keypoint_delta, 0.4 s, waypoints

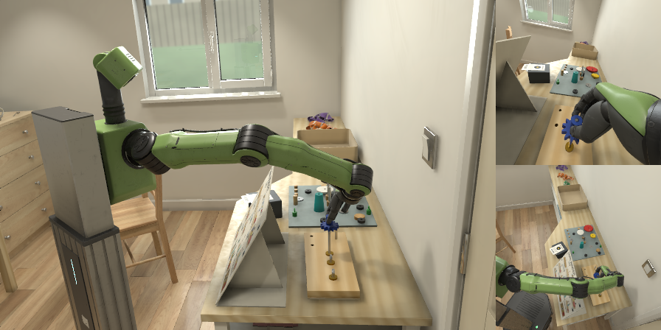R 213 578 1151, -36 92 16, 33 -4 94, 14, tips 15 33 124, 24 62 125, 6 61 126, -10 43 56. Base. Camera 737, -2 32 95, 100 6 0

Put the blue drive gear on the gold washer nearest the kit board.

R500512499505499515497500489t501512496i499494498m500492497r500500500 B500500500
